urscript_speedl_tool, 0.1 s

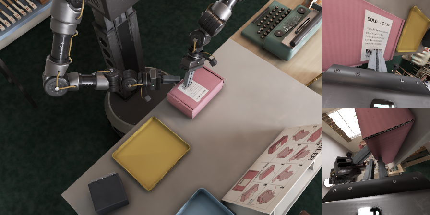R 2 1200 823, 99 10 4, -10 99 9, 12. L 45 1185 796, -26 86 -45, -62 -50 -60, 3. Camera 1270, -5 87 49, 100 6 0

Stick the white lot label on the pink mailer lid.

speedl(in_tool([0.000, 0.000, 0.000, 0.00, 0.00, 0.00]), a=5) # right
rq_move(227) # right
speedl(in_tool([0.000, 0.000, 0.000, 0.00, 0.00, 0.00]), a=5) # left
rq_move(239) # left
